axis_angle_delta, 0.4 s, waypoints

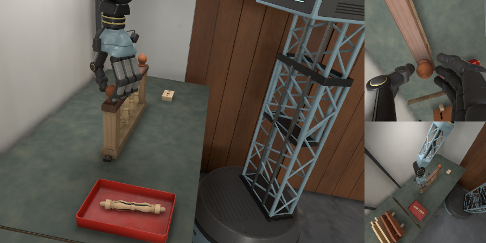R 736 187 235, 1 0 -100, -67 74 -1, 47, tips 0 -36 176, 30 33 178, 0 34 178, -30 33 178. Camera 772 954 571, -28 -83 -49, -96 25 13

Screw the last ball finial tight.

position: 0.0 -0.1 0.0; rotation: 0.00 0.00 1.00 44.4; gripper: 4.4; thumb: 0.0 0.2 0.0; index: 0.0 -0.1 0.0; middle: 0.0 -0.2 0.0; ring: 0.0 -0.1 0.0
